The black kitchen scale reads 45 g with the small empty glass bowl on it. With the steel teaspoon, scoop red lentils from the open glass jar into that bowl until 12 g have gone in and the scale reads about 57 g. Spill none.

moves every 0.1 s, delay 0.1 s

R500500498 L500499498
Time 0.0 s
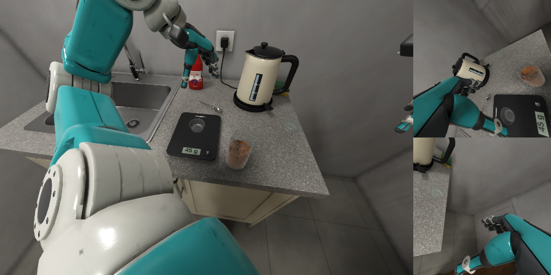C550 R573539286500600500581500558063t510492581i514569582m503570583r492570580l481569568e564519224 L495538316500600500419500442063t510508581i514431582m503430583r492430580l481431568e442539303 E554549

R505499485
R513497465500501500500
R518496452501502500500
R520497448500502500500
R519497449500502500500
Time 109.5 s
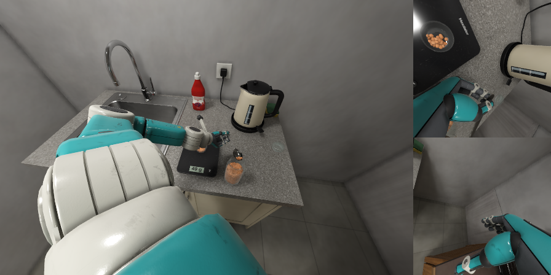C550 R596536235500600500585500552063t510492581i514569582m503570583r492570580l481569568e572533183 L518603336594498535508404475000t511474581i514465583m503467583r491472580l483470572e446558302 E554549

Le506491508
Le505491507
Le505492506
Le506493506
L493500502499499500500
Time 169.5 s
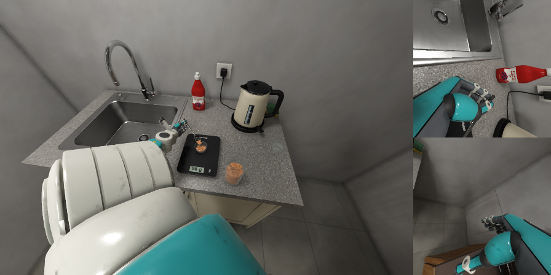C550 R596536235500600500585500552063t510492581i514569582m503570583r492570580l481569568e572533183 L475609361567489573546429447000t511474582i515466583m504467583r492467579l482470572e445578281 E554549

L507487490515500512500i498507497m499507496
L508488489514500512500
L509488488514500512500
L509489487515500512500m502508495e515513484
L509490487515500512500e507506490
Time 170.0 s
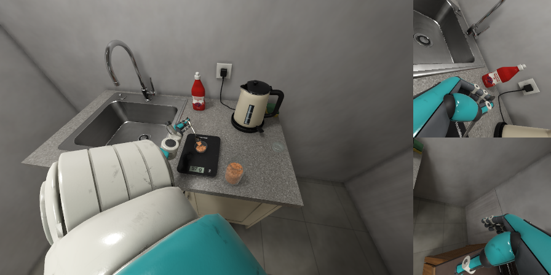C550 R596536235500600500585500552063t510492581i514569582m503570583r492570580l481569568e572533183 L479603356570485570558454432000t510474582i513466583m501468583r492467579l482470572e450585273 E554549

L510490487515500512500e499501495
L511491486514500512500m499507496e497499497
L509494488512500510500e499499498
L506496491509500508500
L503497495
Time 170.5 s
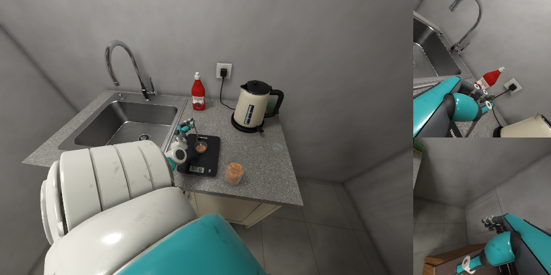C550 R596536235500600501585500552063t510492581i514569582m503570583r492570580l481569568e572533183 L484599350573482566564485425000t511474582i513466583m502468583r492467579l482470572e450586269 E554549

L501496498
L499488500499500499500
L499478500498500498500
L499480499498501498500
L499490498
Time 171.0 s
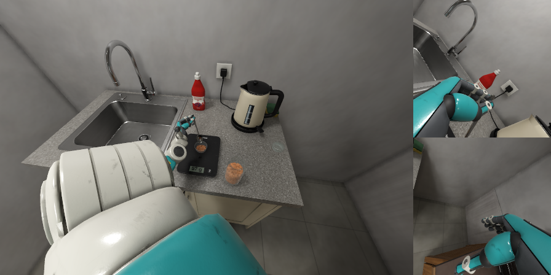C550 R596536235500600500585500552063t510492581i514569582m503570583r492570580l481569568e572533183 L485593350573482566564485425000t510474582i513466583m502468583r492467579l482470572e452587266 E554549

L499498499500500500500
hold
hold
Lt499487495
L500499499499498499500e502501500
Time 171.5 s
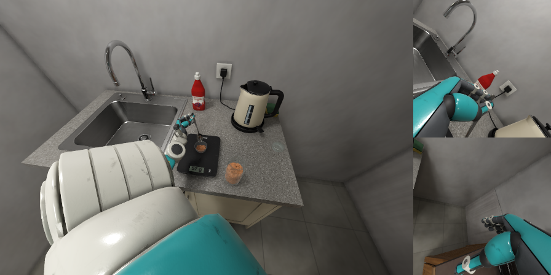C550 R596536235500600501585500552063t510492581i514569582m503570583r492570580l481569568e572533183 L485592349573483566564485425000t510474582i513466583m502468583r492467579l482470572e453588265 E554549

L505498499495496498500e504502500
L511498499490495497500e496497508
L515499499487493497500e484490520
L516501499484492497500e482485530
L516502499483492497500e488485534
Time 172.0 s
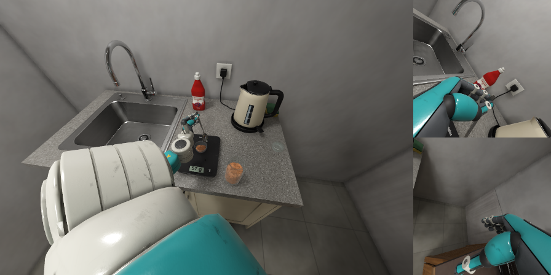C550 R596536235500600501585500552063t510492581i514569582m503570583r492570580l481569568e572533183 L490591350566490574570472434000t510474582i513466583m502468583r492467579l482470572e450586268 E554549

L516501499483491497500e497487535
L516500498484490497500e506490533
L516500498484491496500e512492529
L516500499484491496500e517495526
L516500499484491497500e521496524
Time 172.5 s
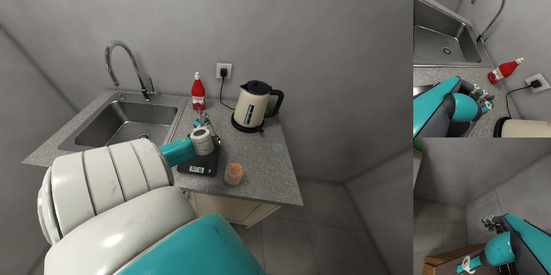C550 R596536235500600500585500552063t510492581i514569582m503570583r492570580l481569568e572533183 L499592349553512584576451458000t510474582i513466583m502467583r492467579l482470572e450580285 E554549

L516501499484491497500e523497522
L516501499484491496500e526498519
L516500499484491496500e528498516
L516501499484491497500e530498514
L516502500484491497500e531498512
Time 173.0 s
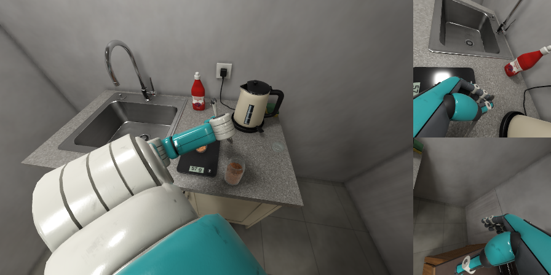C550 R596536235500600500585500552063t510492581i514569582m503570583r492570580l481569568e572533183 L508594349540535585578438489000t510474582i513466583m502467583r492467579l482470572e462578295 E554549

L517502500484491496500e531496510
L517503499484491496500e530493510
L516505499484491496500e529491510
L516506500484491496500e528489509
L516506500484491496500e528487509
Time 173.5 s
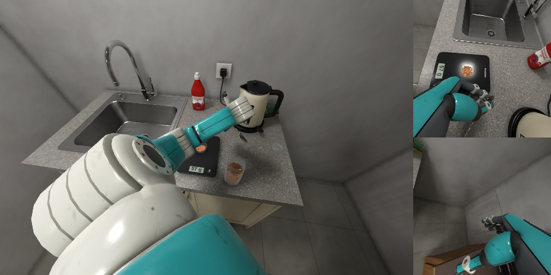C550 R596536235500600500585500552063t510492581i514569582m503570583r492570580l481569568e572533183 L517597349528558577573435521000t510474582i513466583m502467583r492467579l483470572e477575300 E554549

L516506500484491497500e529485508
L516507500484491497500e530484506
L516507500484491496500e530480505
L515508500484491496500e532476504
L510505499489493497500e526479502
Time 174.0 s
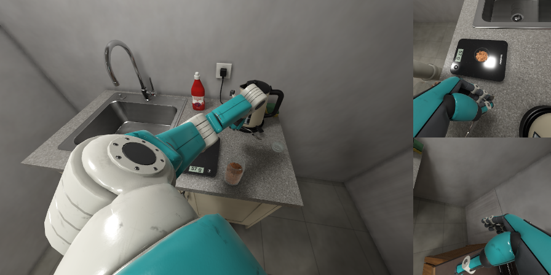C550 R596536235500600501585500552063t510492581i514569582m503570583r492570580l481569568e571533183 L526601349521577560564443552000t510474582i513466583m502467583r492467579l483470572e491567304 E554549

L503502498495497499500
hold
hold
hold
hold
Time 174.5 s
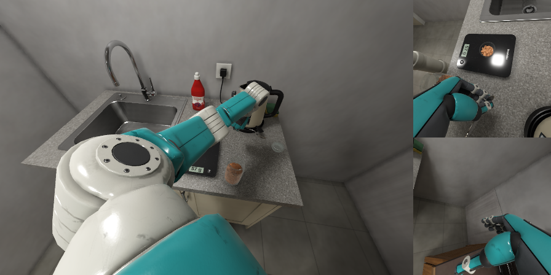C550 R596536234500600501585500552063t510492581i514569582m503570583r492570580l481569568e571533182 L528603349519581555560446559000t510474582i513466583m502467583r492467579l483470572e497562304 E554549

hold
hold
hold
hold
R498504499e501505503 L497503498e501503501
